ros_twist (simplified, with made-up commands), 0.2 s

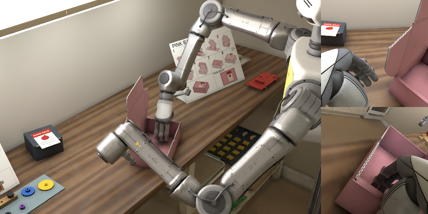R 578 -49 21, 0 0 -100, -3 100 0, 52, tips 13 17 134, 25 85 136, 7 85 135, -11 85 131. L 649 263 121, -36 -53 -77, -88 46 10, 63, tips 12 -11 134, 25 -90 135, 6 -90 135, -11 -91 131. Base. Camera 222 1409 1063, 22 -83 -52, -96 -26 2

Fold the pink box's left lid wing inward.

right_twist: {linear: {x: -0.005, y: -0.003, z: -0.028}, angular: {x: 0.00, y: 0.00, z: 0.00}}
right_gripper: {position: 0.052}
right_thumb: {thumb_x: 0.000, thumb_y: 0.000, thumb_z: 0.000}
right_index: {index_x: 0.000, index_y: 0.000, index_z: 0.000}
right_middle: {middle_x: 0.000, middle_y: 0.000, middle_z: 0.000}
right_ring: {ring_x: 0.000, ring_y: 0.000, ring_z: 0.000}
left_twist: {linear: {x: 0.057, y: -0.099, z: -0.004}, angular: {x: -0.31, y: 0.23, z: 0.31}}
left_gripper: {position: 0.063}
left_thumb: {thumb_x: 0.000, thumb_y: 0.000, thumb_z: 0.000}
left_index: {index_x: 0.000, index_y: 0.000, index_z: 0.000}
left_middle: {middle_x: 0.000, middle_y: 0.000, middle_z: 0.000}
left_ring: {ring_x: 0.000, ring_y: 0.000, ring_z: 0.000}
cmd_vel: {linear: {x: 0.000, y: 0.000}, angular: {z: 0.00}}
